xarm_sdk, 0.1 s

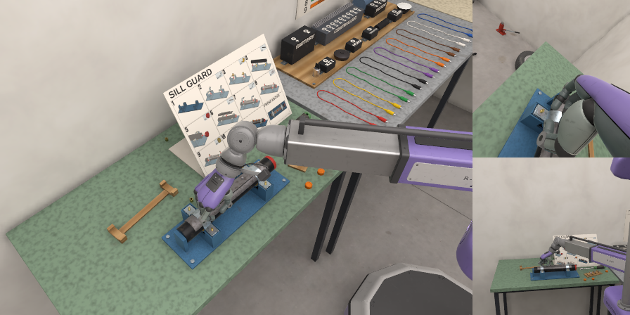R 646 464 102, 0 0 -100, 10 99 0, 4, tips 18 31 104, 18 65 105, 6 36 87, -9 32 79, -18 32 71. Base. Camera 250 814 929, 45 -48 -75, -75 -66 -2
arm.set_servo_cartesian([645.6, 464.0, 102.2, -179.7, -0.1, 174.2])
arm.set_gripper_position(40)
arm.move_thumb(17.8, 31.0, 104.1)
arm.move_index(17.9, 64.7, 104.8)
arm.move_middle(6.3, 36.1, 86.5)
arm.move_ring(-8.6, 31.8, 78.6)
arm.move_little(-18.3, 32.1, 70.6)
base.move(0.0, 0.0, 0.0)

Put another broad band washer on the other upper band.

arm.set_servo_cartesian([644.0, 408.7, 105.7, -179.9, 0.1, 167.8])
arm.move_thumb(17.7, 31.8, 104.4)
arm.move_index(18.0, 64.8, 104.6)
arm.move_middle(6.2, 36.1, 86.6)
arm.move_ring(-8.6, 31.7, 78.3)
arm.move_little(-18.0, 32.5, 70.2)
